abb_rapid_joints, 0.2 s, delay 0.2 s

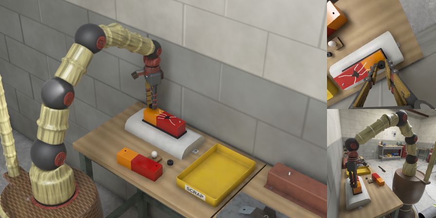R joints -11 21 22 82 0 55 33, 652 125 135, 0 0 -100, 36 93 0, 23. Torso joints 141. Camera -635 -1319 1460, 56 60 -57, 73 -68 0
MoveAbsJ [-11.5,20.9,21.8,81.9,-0.3,55.0,32.9], vmax, fine, tool0;
g_MoveTo 23.4;
Set_torso [141.2];

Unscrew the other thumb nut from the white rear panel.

MoveAbsJ [-11.6,20.1,22.1,82.5,0.1,55.4,-24.7], vmax, fine, tool0;
g_MoveTo 0.0;
